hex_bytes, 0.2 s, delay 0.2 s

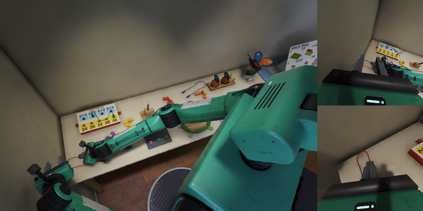R -366 1061 310, -75 66 2, 2 0 100, 0. L -354 752 194, -44 59 68, 84 -1 55, 35. Base. Camera 1108, 5 85 53, 100 -6 0

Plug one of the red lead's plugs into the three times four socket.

9828006AF7D881E823FF3800800800800800800AE8800800800
